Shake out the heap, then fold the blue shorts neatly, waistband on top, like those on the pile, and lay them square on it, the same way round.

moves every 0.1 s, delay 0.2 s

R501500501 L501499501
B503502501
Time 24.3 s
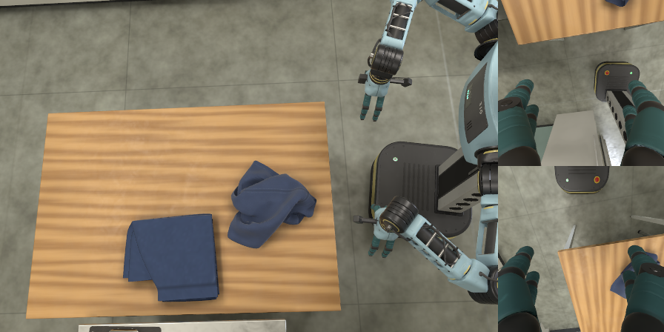C573 R575835401500600500486500401112t519434631i519566631m481566631r481434631e608791470 L574841301500600500514500599111t519566631i519434631m481434631r481566631e634812262

B509508504
B519516508
B528524512
B536531515
B541537518
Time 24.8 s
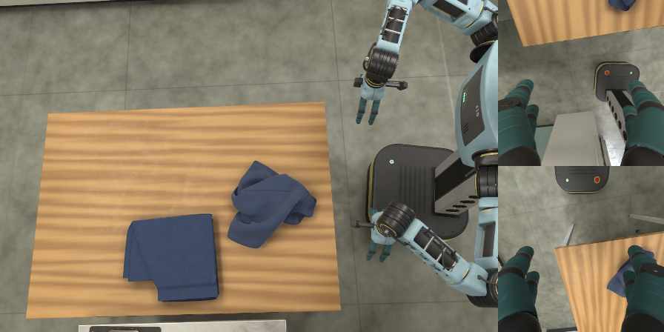C573 R570835397500600500487500401112t519434631i519566631m481566631r481434631e603791466 L570840297500600500513500599111t519566631i519434631m481434631r481566631e631811258

B546541520
B548543521
B549543521
R502499501 B547541520
B544538518
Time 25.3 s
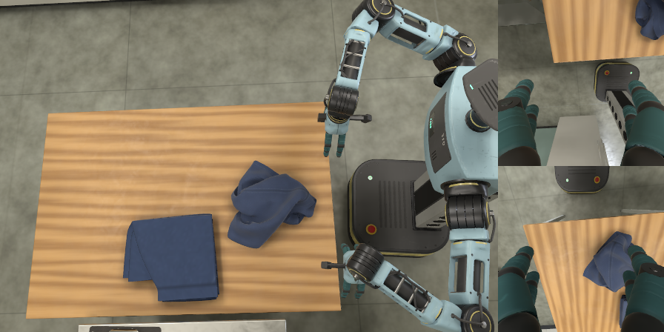C573 R542835371500600500494500400112t519434631i519566631m481566631r481434631e573791444 L550841271500600500506500600111t519566631i519434631m481434631r481566631e615811239

B539534516
B533529514
B524521511
B515513507
hold
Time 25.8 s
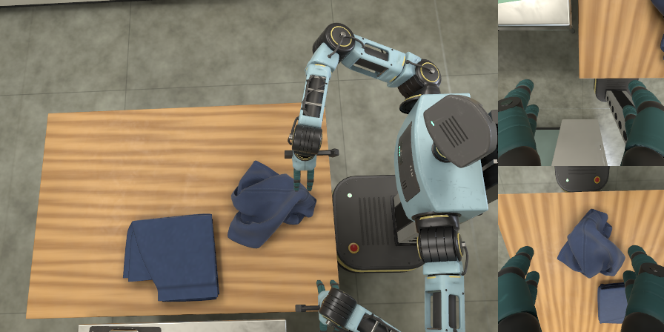C573 R520835347500600500501500400112t519434631i519566631m481566631r481434631e545791421 L534841248500600500500500600111t519566631i519434631m481434631r481566631e600812219

hold
hold
hold
hold
hold
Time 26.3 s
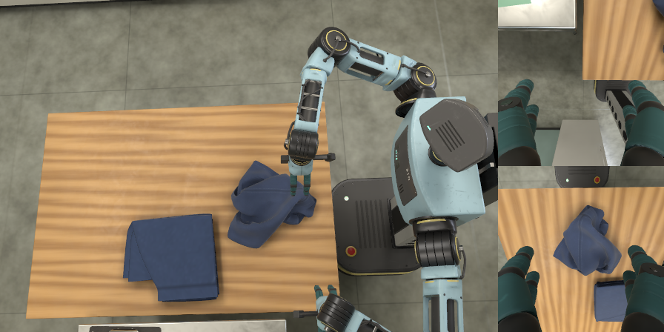C573 R519835345500600500501500400112t519434631i519566631m481566631r481434631e540791417 L533840246500600500499500600111t519566631i519434631m481434631r481566631e598812215

hold
hold
hold
hold
hold
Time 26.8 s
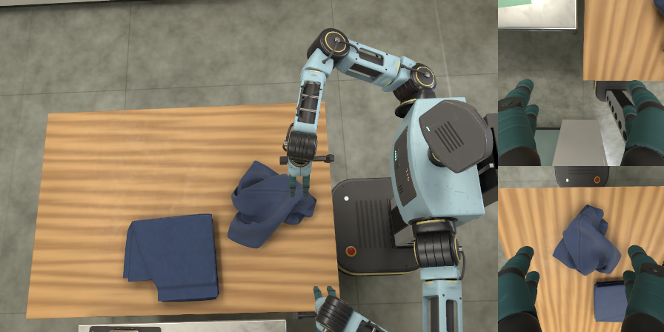C573 R518835344500600500501500400112t519434631i519566631m481566631r481434631e540791417 L532841245500600500499500600111t519566631i519434631m481434631r481566631e598811215

R503501507500498501500 L494502507500501500500t500493500i500507500m500507500r500493500
R506501515499496502500 L487503516500503500500t500488500i500512500m500512500r500488500
R509503527498493504500 L477507527500505500500t500488500i500512500m500512500r500488500e476475505
R511504535498490505500 L470510536500507500500t500489500i500511500m500511500r500489500
R513505539498488506500 L464514541500508501500t500497501i500505501m500505501r500495501
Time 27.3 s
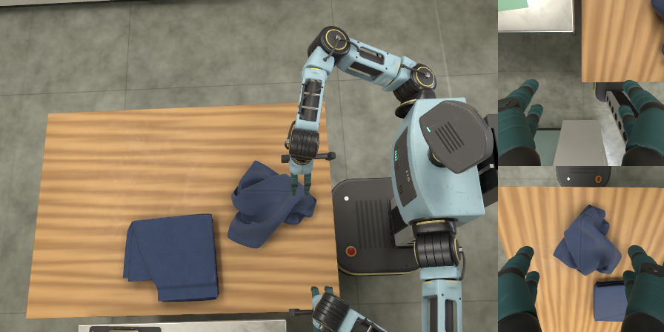C573 R519835346499600500504500400112t519434631i519566631m481566631r481434631e540791419 L530842248501600500501500600098t519557631i519442631m481442631r481558631e596809215

R514506540498487507500 L463516542500509501500t500486501i500522501m500522501r500478501
R515506540498487507500 L463518542501509502500t500497500i500504500m500504500r500496500
R515507539497487507500 L464519541501509501500t500486499i500521499m500521499r500479499
R515507539497487507500 L464521541501509501500t500504499i500493499m500493499r500507499
R515508539498486507500e532513543 L464523541501510502500i500492499m500492499r500508499e456487529
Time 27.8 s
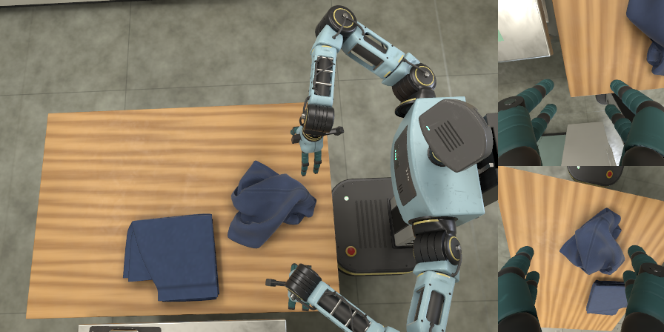C573 R524838362489599495522498402112t519434631i519566631m481566631r481434631e547795437 L515848265501600500512500599070t519544632i519458632m481458632r481542632e580797222

R515509538498486507500 L465525540501510502500
R515509537498485507500 L466527538500510502500
R516509536497485508500 L466529537500510502500
R515510535497485508500 L467531537501511502500
R512508528498487507500 L469533535501510501500
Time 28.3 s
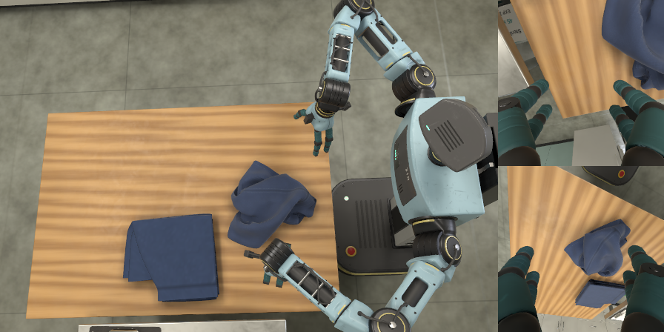C573 R531841378479597487542497409112t519434631i519566631m481566631r481434631e562801455 L500859281501600499526500597079t519547631i519452631m481452631r481548631e562792235

R507505518499492504500 L473532531501509501500
L482523521
R501500501 L491513510501504502500
hold
hold
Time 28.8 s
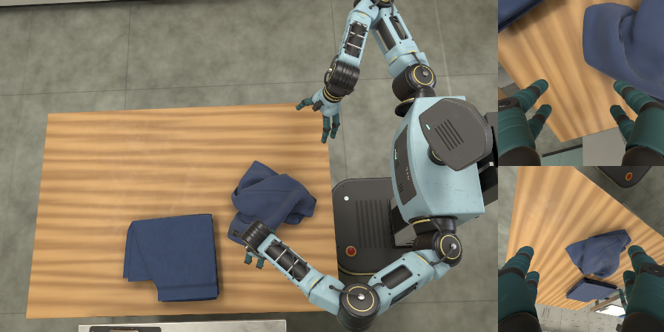C573 R534844387474595482554499416112t519434631i519566631m481566631r481434631e578808465 L490870294501600500538500593079t519548631i519452631m481452631r481548631e548797249

L501499500500500501500
hold
hold
L497503503
L494507507
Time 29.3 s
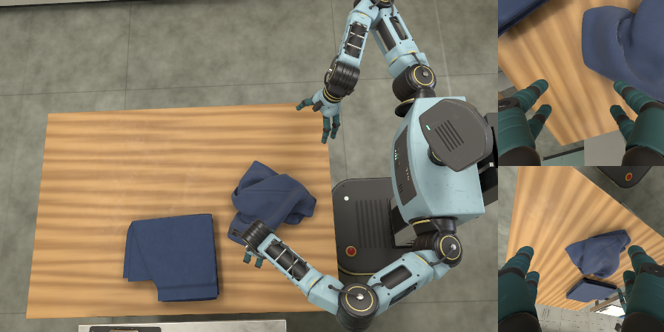C573 R534844387474595482554499416112t519434631i519566631m481566631r481434631e578807465 L489871295500600500539500592079t519548631i519452631m481452631r481548631e547797249

L489514512
L485520516
L483525517e483514526
L484527517
L487530515
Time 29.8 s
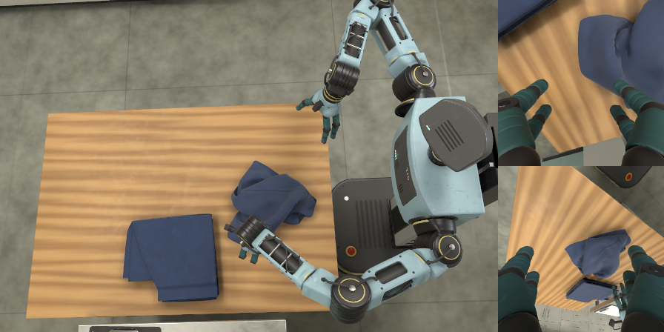C573 R534844387474595482554499416112t519434631i519566631m481566631r481434631e578807465 L484877299500600500539500592079t519548631i519452631m481452631r481548631e544800254

L490532512
L493534509500499501500
L495535507
L497536505
L499535503
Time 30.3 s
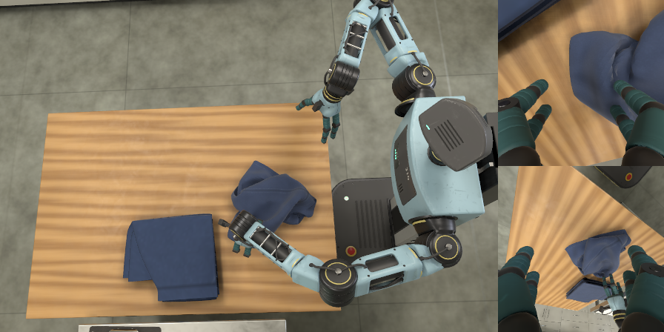C573 R534844387474595482554499416112t519434631i519566631m481566631r481434631e578807465 L479890305501600500538500592079t519548631i519452631m481452631r481548631e539808263

L500529501
L501521499e497510508
L501512499e498505506
hold
hold
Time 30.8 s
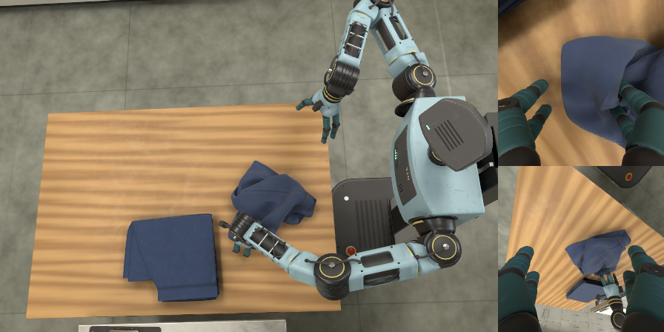C573 R534844387474595482554499416112t519434631i519566631m481566631r481434631e578807465 L478902306500600500538500592080t519548631i519452631m481452631r481548631e537816268

hold
Lt500495500i500504500m500504500r500495500
hold
Lt500495500
Lt500494501i500504500m500504500r500495500
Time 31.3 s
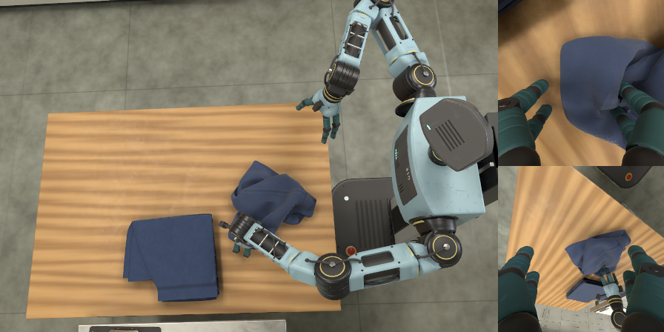C573 R534844387474595482554499416112t519434631i519566631m481566631r481434631e578807465 L478903306500600501538499592078t519547631i519453631m481453631r481547631e537816268

L501503498i500504500m500504500r500495500
Lt500494501i500504500m500504500r500495500
Lt500495500i500504500m500504500r500495500
Li500504500m500504500r500495500
Lt500495500i500504500m500504500r500495500
Lt500494500i500504500m500504500r500495500
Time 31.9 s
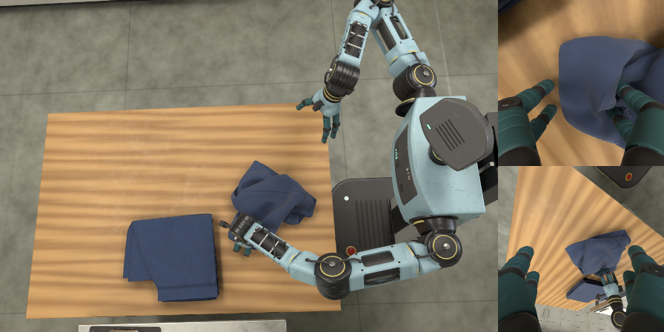C573 R534844387474595482554499416112t519434631i519566631m481566631r481434631e578807465 L478903307500600501538499592068t519545631i519460631m481460631r481541631e537816268

Li500505500m500505500r500495500
Lt500494501i500505500m500505500r500495500
Lt500494501i500505500m500505500r500500501
Li500505500m500505500r500501500
Li500505500m500505500
Lt500499500i500506500m500506500
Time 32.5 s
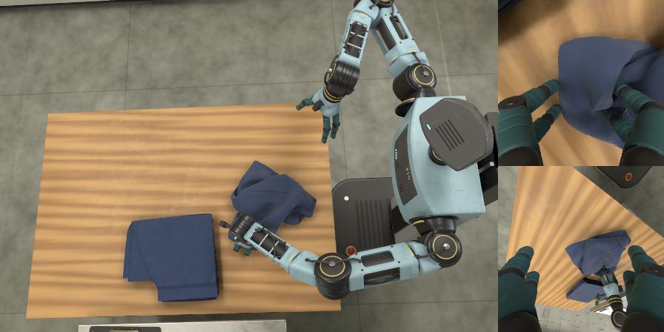C573 R534844387474595482554499416112t519434631i519566631m481566631r481434631e578807465 L478903307500600501538499592058t519542631i519467631m481467631r481537631e537816268

Li500506500m500506500
Li500506500m500506500
Lt500499500i500506499m500506499
Li500506499m500506499
Li500506500m500506500
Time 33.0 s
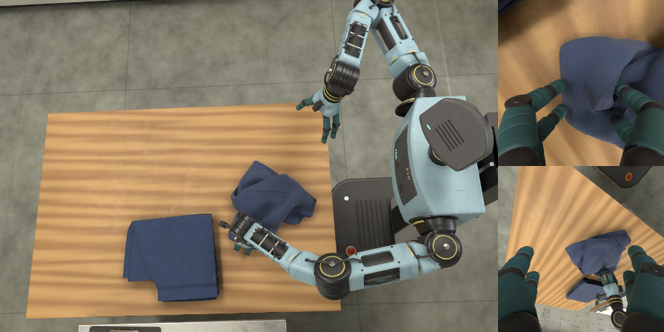C573 R534844387474595482554499416112t519434631i519566631m481566631r481434631e578807465 L478903307500600501538499592051t519543631i519475632m481475632r481538631e537816268

hold
Li500505500m500505500
Li500505500m500505500
Li500505500m500505500
Li500505500m500505500
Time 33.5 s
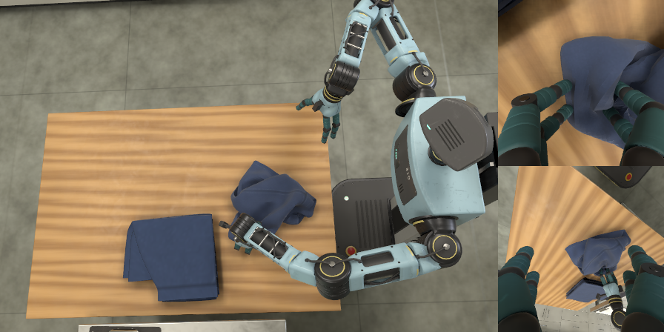C573 R534844387474595482554499416112t519434631i519566631m481566631r481434631e578807465 L478903306500600501538499592044t519543631i519482631m481482631r481538631e537816268

Li500505500m500505500
Li500505500m500505500
Li500505500m500505500
Li500506500m500505500
Li500506500m500506500
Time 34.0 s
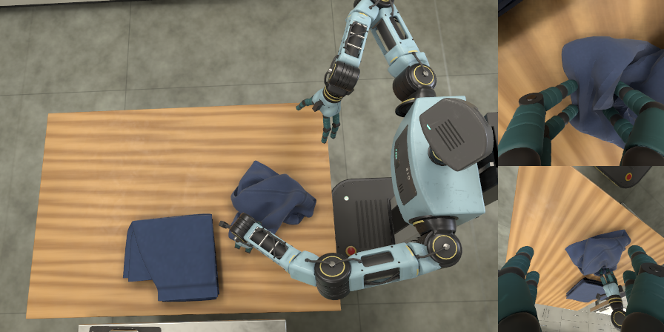C573 R534844387474595482554499416112t519434631i519566631m481566631r481434631e578807465 L478903306500600501538499592038t519543631i519489631m481489631r481538631e537816268

Li500506500m500506500
Li500506500m500506500
Li500503499m500502499r500499500
Lt500485499i500517490m500516490r500480497
Lt500472496i500531477m500530478r500462489
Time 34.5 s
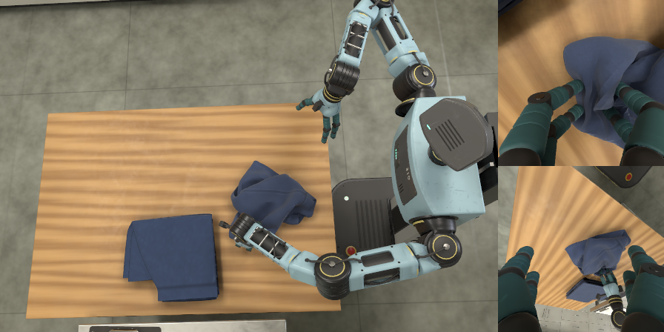C573 R534844387474595482554499416112t519434631i519566631m481566631r481434631e578807465 L478903306500600501538499592031t519543631i519496632m481497631r481538631e537816268

Lt500464491i500537467m500536468r500453479
Lt500469490i500529474m500530474r500459479
Li500525478m500528476r500459479
hold
Lt500471490i500525477m500527475r500458478
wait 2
L501501498
L501500498
L501498498
L501497499
